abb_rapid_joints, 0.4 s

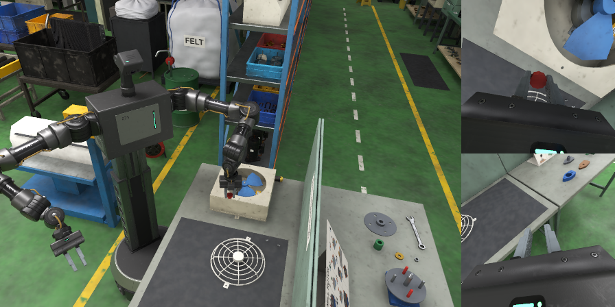R joints 79 83 -111 118 -4 -30 -88, 535 -468 238, 82 7 -57, 9 -100 0, 26. L joints 90 39 -112 104 -69 -5 122, 488 288 151, -1 0 -100, 54 84 0, 29. Torso joints 911. Base. Camera 1466 -517 1363, -62 51 -60, 61 79 4
T_ROB_R: MoveAbsJ [79.3,83.3,-111.0,118.3,-3.7,-30.4,-88.4], vmax, fine, tool0;
T_ROB_R: g_MoveTo 25.9;
T_ROB_L: MoveAbsJ [89.9,39.0,-111.6,104.5,-69.2,-5.0,121.5], vmax, fine, tool0;
T_ROB_L: g_MoveTo 29.3;
Set_torso [910.6];
Set_base [0.0,0.0,0.0];

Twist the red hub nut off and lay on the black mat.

T_ROB_L: MoveAbsJ [84.1,24.5,-115.0,89.4,-62.7,-4.9,85.0], vmax, fine, tool0;
T_ROB_L: g_MoveTo 0.0;
